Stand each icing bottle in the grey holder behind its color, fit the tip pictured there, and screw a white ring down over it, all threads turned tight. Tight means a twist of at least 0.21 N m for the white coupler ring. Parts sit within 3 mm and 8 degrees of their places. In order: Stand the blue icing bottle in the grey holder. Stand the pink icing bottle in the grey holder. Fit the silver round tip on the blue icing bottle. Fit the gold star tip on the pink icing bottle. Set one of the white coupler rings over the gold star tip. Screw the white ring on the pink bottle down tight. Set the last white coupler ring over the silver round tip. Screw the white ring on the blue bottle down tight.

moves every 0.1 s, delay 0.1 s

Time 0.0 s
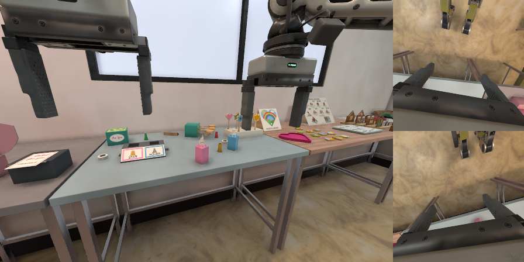C515 R544517317500600500402500479110e595486272 L471507294500600500402500479110e426476243 E488516

hold
B503500501
B511500504
B522500509
B534500513
B543501516
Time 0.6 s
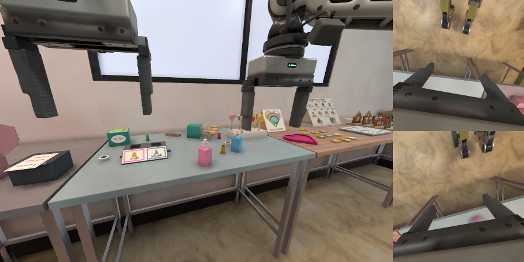C515 R544517317500600500402500479110e595486272 L471507294500600500402500479110e426476243 E488516

B551501519
B557501521
B562501523
B564502524
B565502525
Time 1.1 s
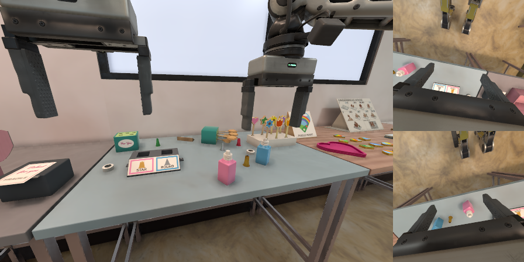C515 R544517317500600500402500479110e595486272 L471507294500600500402500479110e426476243 E488516

R499500500 B563501525
B560501523
B555501521
B549501518
B541501515
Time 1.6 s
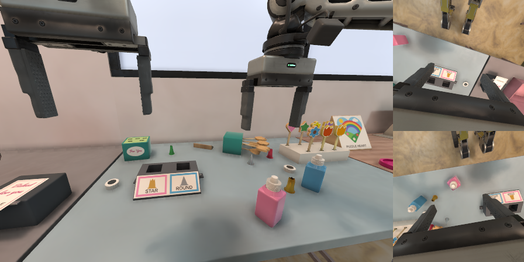C516 R544517317500600500402500479110e595486272 L471507294500600500402500479110e426476243 E488516

B531501512
B520500508
R501499498 B509500504
hold
hold
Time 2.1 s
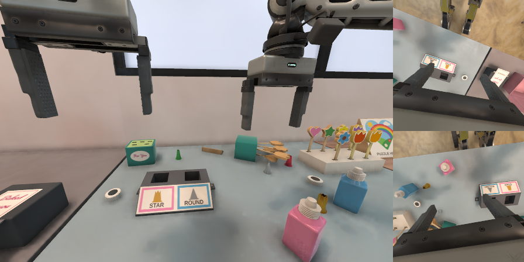C515 R544517317500600500402500479110e595486272 L471507294500600500402500479110e426476243 E488516

hold
hold
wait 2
R500499500 L500499500
R500495500e500495500 L500495500e500495500
R500488500e500488500 L500488500e500488500
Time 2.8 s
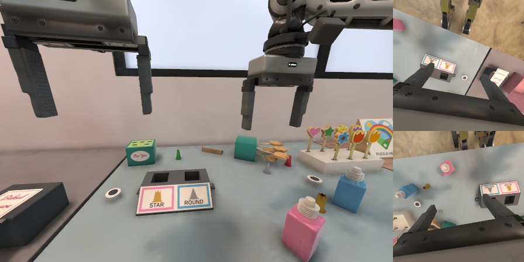C515 R544517317500600500402500479110e595486272 L471506294500600500402500479110e426476243 E488516

R500481500e500482500 L500482500e500482500
R500476500e499479500 L500477500e501479500
R500475500e498478500 L500475500e502479501
R500479500e499479500 L500478500e501480500
R500480500e500480500 L500479500e500480500
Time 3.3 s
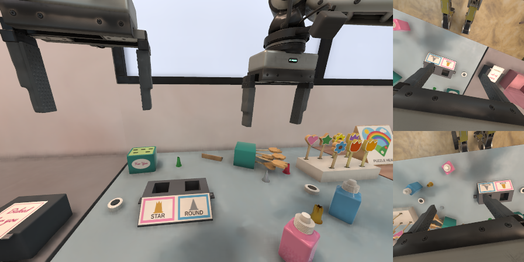C515 R544515317500600500402500479110e594486272 L471505294500600500402500479110e427476243 E488516

R500480500e500480500 L500480500e500480500
R500481500e500480500 L500481500e499480500
R500481500e500480500 L500481500e499480500
R500480500e500480500 L500480500e500480500
R500480500e500480500 L500480500e500480500
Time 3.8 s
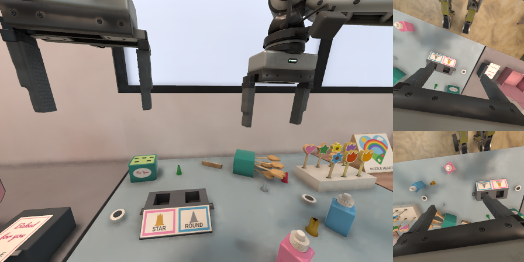C515 R544515317500600500402500479110e594486272 L471505294500600500402500479110e427476243 E488516

R500482500e501481500 L500482500e499480500
R500488500e503483500 L500488500e497481499
R500495500 L500495500
L500499500
hold
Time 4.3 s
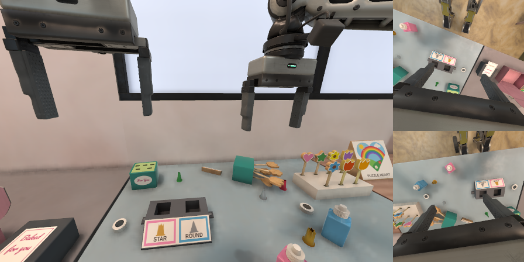C515 R544517317500600500402500479110e595486272 L471507294500600500402500479110e426476243 E488516

hold
hold
E500501
E498516
E494544
E490574
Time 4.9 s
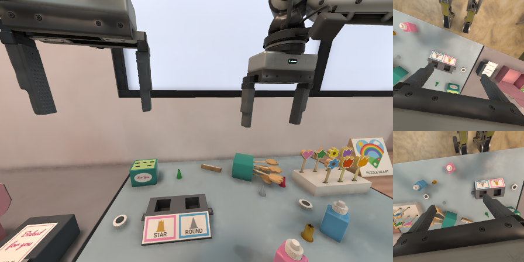C519 R543515317500600500402500478110e595485273 L471505294500600500402500478110e426474243 E487519

E488590
E488584
E492559
hold
hold
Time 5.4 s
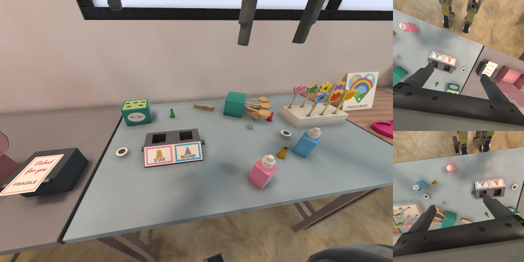C541 R539507322500600500404500473110e592476280 L467496295500600500404500473110e425466241 E484541

hold
hold
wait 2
R505505498500502500463 L496507496e490503500
R512511495500505500500 L492516492e478508500
R522519490500509500500 L486527486e466516499
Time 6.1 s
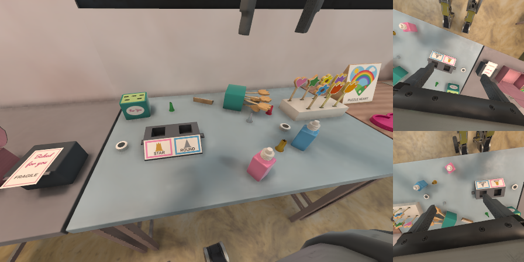C542 R540508321500600500403500475083e595477279 L466498294500600500404500473110e421467241 E484542

R530527486500512500500 L481537481
R535532484500514500500 L479542479
R538534483500516500500 L479544479e464521487
R539535483500516500500 L480545480e465525491
R538535483499516500500e535545485 L482543482
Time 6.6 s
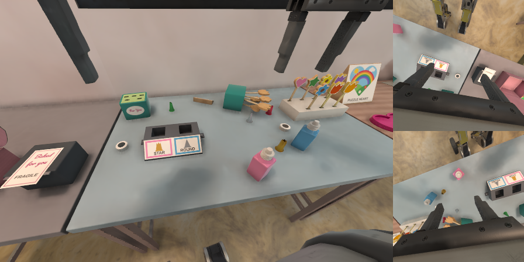C542 R558524313500600501400500501073e616493271 L455520283500600500404500473110e400479236 E484542

R538534482499516499500e530547483 L488533488
R537532483500515499500e526556487 L494522493
R526523488500510500500e516547494 L498511497
R514513494499505499500e508527497
R509508496499504499500e503512496
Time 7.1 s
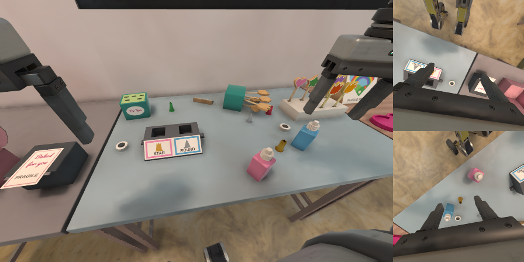C542 R575540305499600501403499525073e627518266 L451534278500600500404500473110e394484233 E484542

R509507496500504499500e504508491
R509507496500503499500e504503488
R509508496500503500500e504499483
R509508496500504500500e503496481
R509508496500504500500e502491478
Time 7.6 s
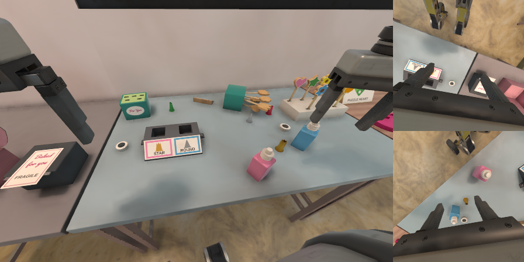C542 R580545303500600501405500532073e629520258 L451533278500600500404500473110e395484233 E484542

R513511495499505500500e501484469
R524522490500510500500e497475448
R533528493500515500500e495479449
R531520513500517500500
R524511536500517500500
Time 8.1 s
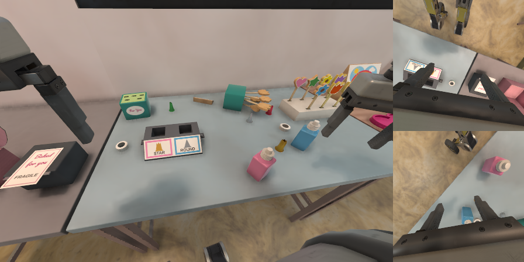C542 R592555301500600500413500549073e628511241 L451533279500600500404500473110e395483234 E484542

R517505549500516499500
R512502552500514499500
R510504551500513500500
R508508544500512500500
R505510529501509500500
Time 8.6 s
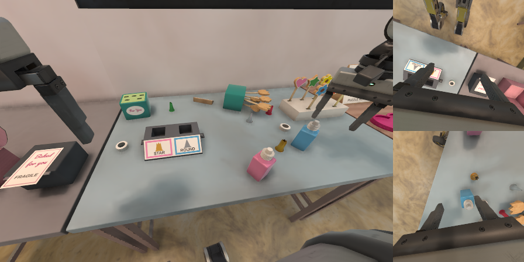C542 R600558326500600499430500571073e628524265 L451533278500600500404500473110e395483233 E484542

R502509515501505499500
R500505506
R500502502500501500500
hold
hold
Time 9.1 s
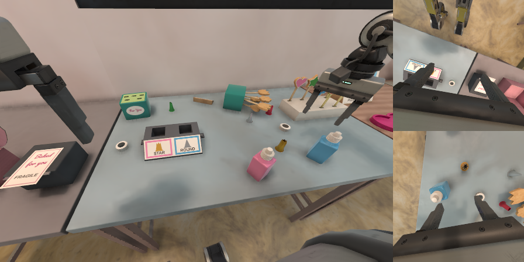C542 R602561333500600500435500576073e627528269 L451533278500600500404500473110e395483233 E484542

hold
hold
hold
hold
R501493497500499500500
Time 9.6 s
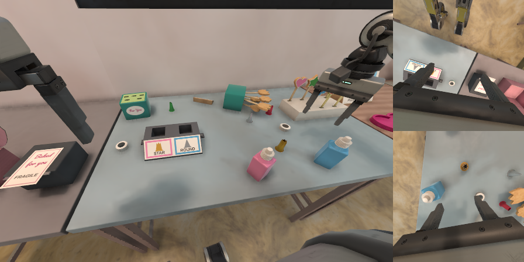C542 R601561333500600500435500576073e627528269 L451533278500600500404500473110e395483233 E484542

R504487492500497500500
R510483480500495500500
R516483468500494500500e505463459
R519495463500493500500e502463449
R518511466500493500500e499474452
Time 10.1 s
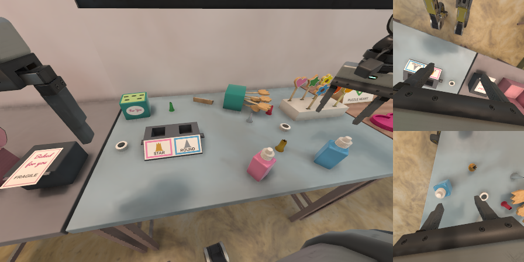C542 R607554322501600500429500571073e629514253 L451533279500600500404500473110e395483233 E484542

R511517478500495500500
R504515491500497501500
R501509498
hold
hold
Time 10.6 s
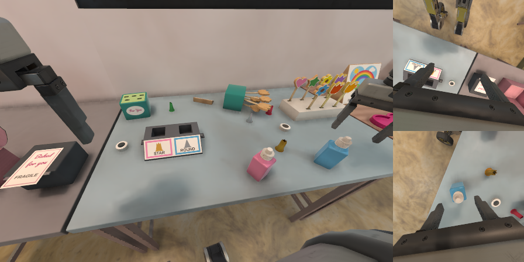C542 R611561314500600500425499566073e628511244 L451533278500600500404500473110e395483233 E484542

R500510500500501499500
R500520500500502499500
R501529500500502500500
R501535500
R500533500
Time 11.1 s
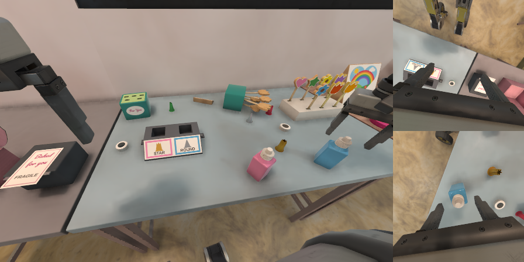C542 R611571314500600500426500567073e628511244 L451533278500600500404500473110e395483233 E484542

R499526500
R500517500
R500510500
hold
R500501500
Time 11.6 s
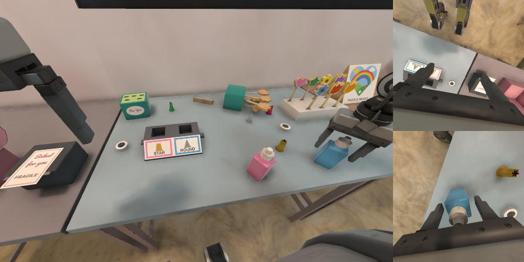C542 R611582314500600500426500567073e628512245 L451533278500600500404500473110e395483233 E484542

R500500500500500500469
hold
hold
hold
hold
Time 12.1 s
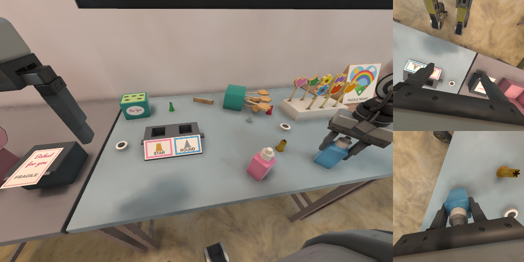C542 R611582314500600500426500567045e628512245 L451533278500600500404500473110e395483233 E484542

R500500500500500500495
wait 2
R499489500500501500500
R496478501500503500500
R483469505500505500500
R469465508500507500500
R459470510500508500500
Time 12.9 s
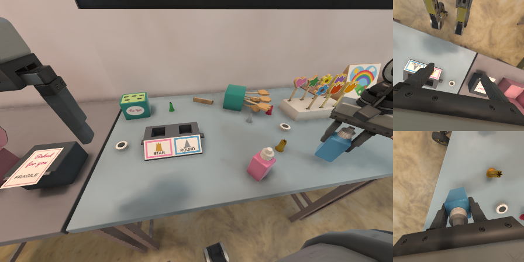C542 R603569316500600500431500573045e629513248 L451533278500600500404500473110e395483233 E484542

R453478512500508500500
R449484513500508500500
R450489513500508501500
R457493511500507501500e484547555
R465495508500506500500e481530544
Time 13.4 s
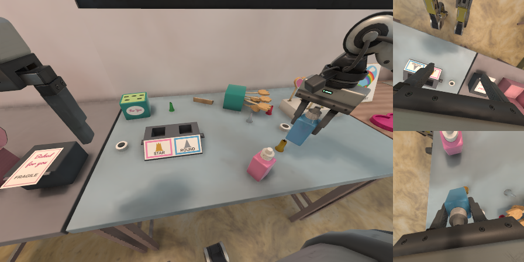C542 R578561322500600500443500582045e625533275 L451533278500600500404500473110e395483233 E484542

R469496507500505500500e483511533
R465496509500505500500e481501532
R455496511500506500500e474496538
R448498513500508501500e467496541
R446499513500508501500e467494537
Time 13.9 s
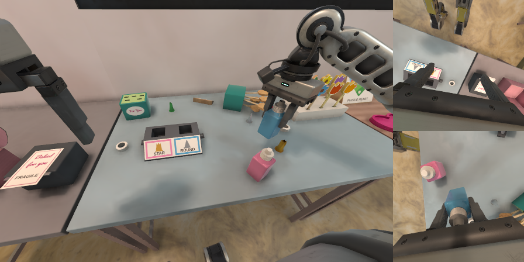C542 R555560328501600500453501588045e611536296 L451534278500600500404500473110e395483233 E484542

R447500513500508501500e464486534
R447500513501508500500e464481529 Le500500501
R447501513501508500500e463479525
R447503513500508501500e462476521
R448504513500508501500e459475518
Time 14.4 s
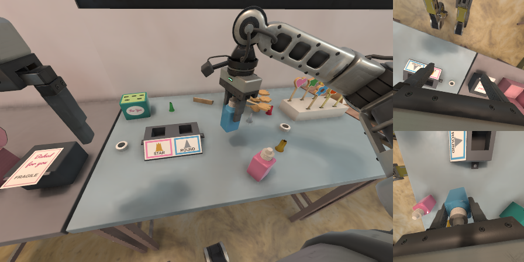C542 R526560335501600499467501594045e590525312 L451533278500600500404500473110e395483233 E484542

R448505513501508501500e457484516
R447507513501508501500e452494515
R448509513500508501500
R456511511500507501500
R469512507500505501500
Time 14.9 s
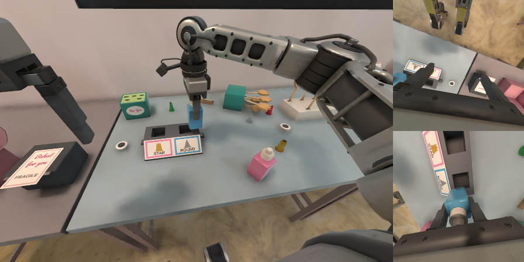C542 R498565342501600500482500598045e565521319 L451533278500600500404500473110e395483233 E484542

R483509504500503501500
R494504502
hold
hold
hold
hold
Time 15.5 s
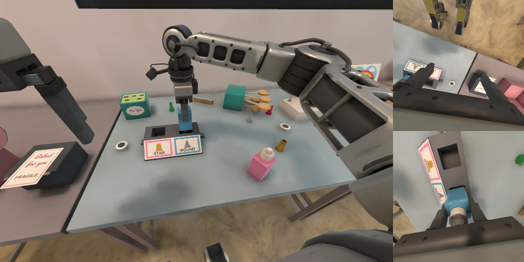C542 R494567344500600500484500599045e561522320 L451533278500600500404500473110e395484233 E484542

R500503500
R500508500
R500510501
R500509501
R500512500
R500515499
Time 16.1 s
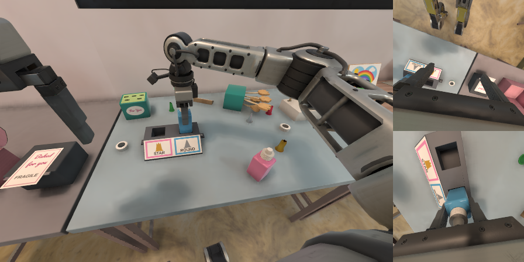C542 R494572344500600500484500599045e561525320 L451533278500600500404500473110e395484233 E484542

R500515500
R500513500
R500510500
R500506500
R500503500
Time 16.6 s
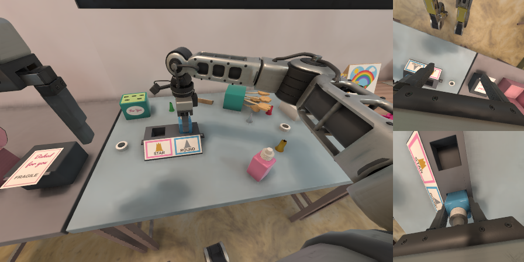C542 R494579344500600500484500599045e562528320 L451533278500600500404500473110e395484233 E484542

hold
hold
R500501500500500500529
hold
hold
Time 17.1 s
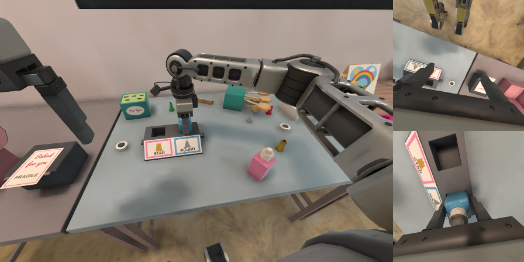C542 R494580344500600500484500599074e562528320 L451533278500600500404500473110e395484233 E484542

hold
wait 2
R500491500
R500479500
R500464499
R503454498
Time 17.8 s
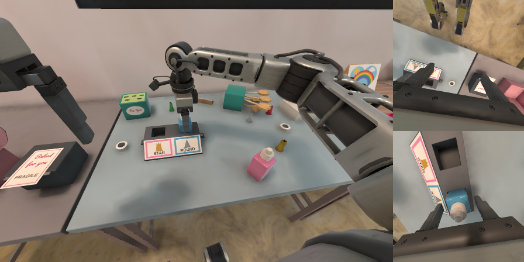C542 R494571344500600500484500599074e561524320 L451533278500600500404500473110e395484233 E484542

R516459488500499500500
R531469478500498500500
R540478472500497500500e541489491
R542483470500496500500e545485486
R543487468499497499500e545487483
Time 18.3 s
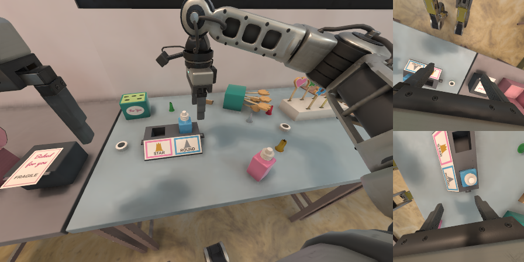C542 R510554332500600501480499598074e578515315 L451533278500600500404500473110e395484233 E484542

R544490468499497499500
R545494468499497500500
R545496467499497500500
R545499467499497499500
R544504468499497499500
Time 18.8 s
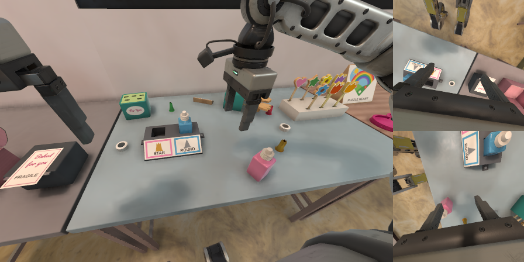C542 R534551314500600501474499597074e602517303 L451533278500600500404500473110e395484233 E484542

R541513470499497500500
R537520473499497500500
R524522482499497500500
R511520492
R503512497500499499500
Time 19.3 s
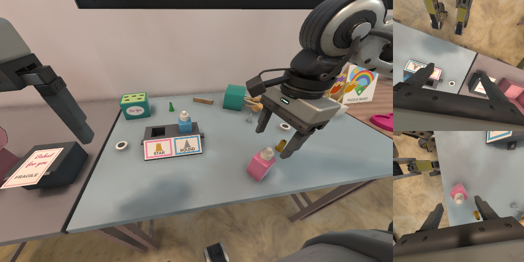C542 R550560303500600500469500595074e618524288 L451533278500600500404500473110e395484233 E484542

R501504499
hold
hold
R501500502500492500500
R502499503500484500500
R503500503500481500500
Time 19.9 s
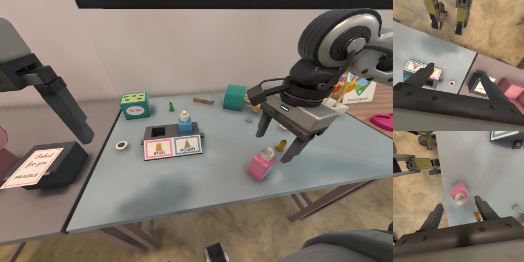C542 R550561303500600500461500592074e618525287 L451533278500600500404500473110e395484233 E484542

R503501503500482500500
R502501502500489500500
hold
hold
R500509500500500500500
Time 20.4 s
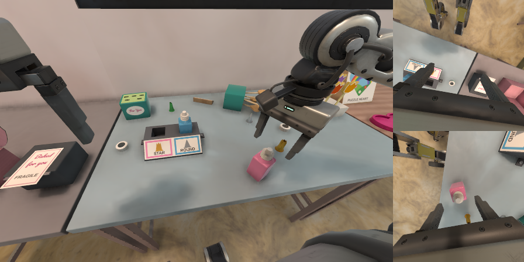C542 R551561304500600500443500582074e619525286 L451533278500600500404500473110e395484233 E484542

R500519500
R500529500
R500534500
R501532499500499500500
R501526499e502504495
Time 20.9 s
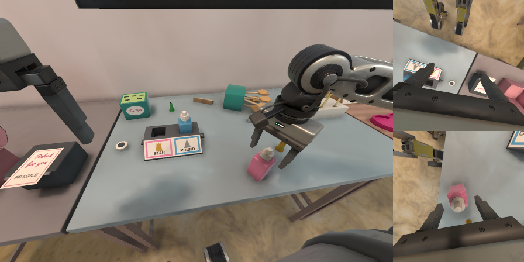C542 R551575304500600500442500582074e620530284 L451533278500600500404500473110e395484233 E484542

R500517500e501501498
R499509501
R500504500
hold
R500500500
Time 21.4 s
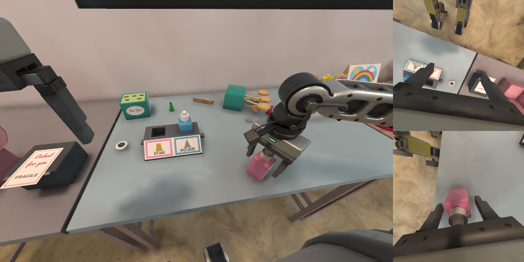C542 R551582304500600500442500581074e621530284 L451533278500600500404500473110e395484233 E484542

R500500500500500500468
hold
R500500500
hold
hold
